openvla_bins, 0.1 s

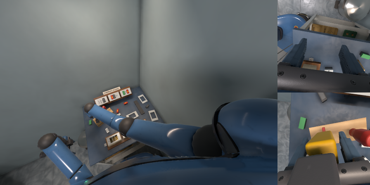R -384 192 827, -25 39 89, 71 -55 44, 66. L -471 393 656, 0 63 78, -44 -70 56, 72. Base. Camera 932, 0 -63 -78

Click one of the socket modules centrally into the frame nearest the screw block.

128 121 119 128 128 128 179 128 128 128 128 128 128 196 128 128 128
